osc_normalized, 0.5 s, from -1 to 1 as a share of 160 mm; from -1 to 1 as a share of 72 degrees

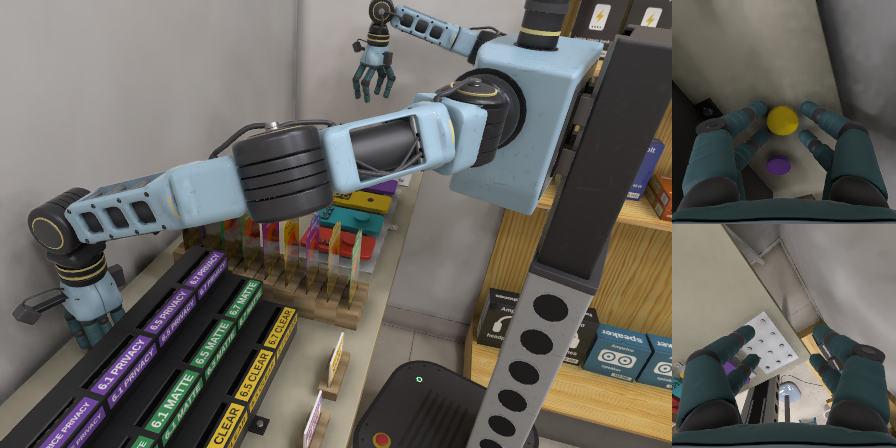R 511 -338 186, 0 0 -100, -27 -96 0, 59, tips 18 -38 131, 19 38 131, -19 38 131, -19 -37 131. L 447 589 16, 0 0 -100, 99 -14 0, 34, tips 19 25 131, 19 -25 131, -19 -25 131, -19 25 131. Base. Camera -91 840 568, 43 -73 -53, -84 -54 7

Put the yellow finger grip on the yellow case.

[0.000, 0.000, 0.000, 0.000, 0.000, 0.000, -0.07, 0.000, 0.000, 0.000, 0.000, 0.000, 0.000, 0.000, 0.000, 0.000, 0.000, 0.000, 0.000, 0.000, 0.000, 0.000, 0.000, 0.000, 0.000, 0.73, 0.000, -0.064, 0.000, 0.000, 0.064, 0.000, 0.000, 0.064, 0.000, 0.000, -0.063, 0.000, 0.000, 0.000, 0.000]
